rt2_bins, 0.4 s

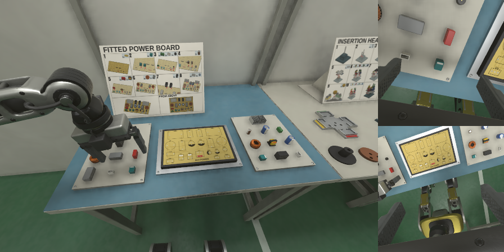R 391 -100 473, 0 0 -100, 0 -100 0, 110. L 347 179 92, 0 -10 -99, 15 -98 10, 110. Base. Head -2 46. Camera 121 -3 429, 70 -3 -72, -4 -100 0

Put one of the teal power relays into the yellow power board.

0 128 128 128 128 128 128 0 119 123 117 143 127 114 0 128 128 128 128 128
